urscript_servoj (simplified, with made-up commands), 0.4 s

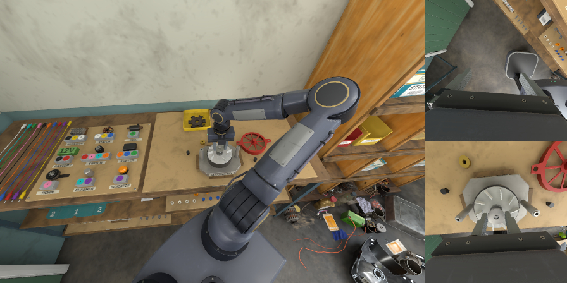R joints -88 -29 -99 122 -57 63 56, 320 -368 139, 0 0 -100, -61 -80 0, 39. L joints 21 -3 -6 94 -18 80 -25, 326 440 327, 0 0 -100, 0 -100 0, 110. Torso joints 582. Base. Head -43 52. Camera 27 -51 739, 45 -42 -79, -68 -73 0
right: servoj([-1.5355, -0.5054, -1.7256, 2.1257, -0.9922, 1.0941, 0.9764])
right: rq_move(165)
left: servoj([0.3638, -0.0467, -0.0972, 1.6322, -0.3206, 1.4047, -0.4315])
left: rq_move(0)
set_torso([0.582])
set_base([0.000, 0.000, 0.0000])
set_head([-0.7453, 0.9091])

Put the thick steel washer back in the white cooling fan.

right: servoj([-1.5909, -0.5511, -1.8107, 2.1390, -1.0656, 1.0593, 1.0184])
right: rq_move(187)
set_base([0.000, 0.000, 0.0001])
